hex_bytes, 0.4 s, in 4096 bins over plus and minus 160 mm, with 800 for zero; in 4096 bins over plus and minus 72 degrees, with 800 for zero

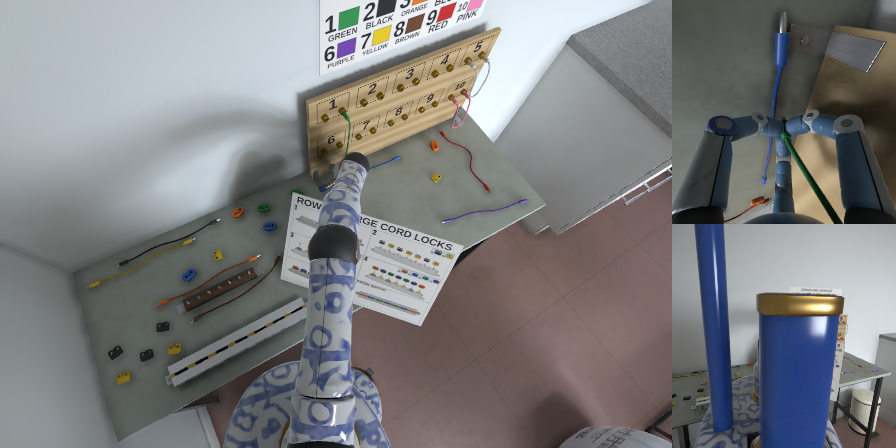R 69 991 619, -5 89 45, -7 -45 89, 5, tips 0 -9 132, 11 5 132, -10 5 132. Base. Camera 1016, 4 91 41, 100 -4 0

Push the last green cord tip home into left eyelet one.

80C7DF7D7800800800FFF800800800800800800800800800800800800
